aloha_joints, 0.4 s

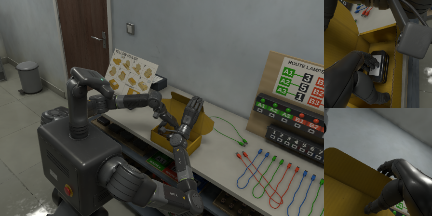R joints 48 25 -50 96 -76 -38 110, 640 -74 1096, 97 22 -5, 5 0 100, 90, tips 15 -6 125, 21 100 125, 4 99 125, -13 100 122, -28 100 105. L joints 78 21 -69 84 70 -73 6, 542 10 918, -7 10 -99, -61 78 12, 71, tips 15 -4 124, 21 -90 125, 4 -90 125, -13 -90 122, -28 -92 108. Torso joints 262. Base. Camera -350 -652 1805, 66 52 -54, 66 -75 7
[1.359, 0.368, -1.197, 1.468, 1.218, -1.281, 0.107, 0.74, 0.015, -0.004, 0.124, 0.021, -0.090, 0.125, 0.004, -0.090, 0.125, -0.013, -0.090, 0.122, -0.028, -0.092, 0.108, 0.830, 0.437, -0.871, 1.679, -1.333, -0.663, 1.911, 0.94, 0.015, -0.006, 0.125, 0.021, 0.100, 0.125, 0.004, 0.099, 0.125, -0.013, 0.100, 0.122, -0.028, 0.100, 0.105, 0.262, 0.000, 0.000, 0.000]

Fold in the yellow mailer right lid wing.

[1.357, 0.361, -1.207, 1.453, 1.219, -1.291, 0.106, 0.76, 0.015, -0.004, 0.124, 0.020, -0.090, 0.125, 0.003, -0.094, 0.126, -0.013, -0.089, 0.122, -0.028, -0.092, 0.108, 0.819, 0.419, -0.870, 1.707, -1.247, -0.690, 1.784, 1.00, 0.015, -0.012, 0.123, 0.021, 0.106, 0.124, 0.004, 0.106, 0.125, -0.013, 0.107, 0.121, -0.028, 0.104, 0.102, 0.261, 0.000, 0.000, 0.000]
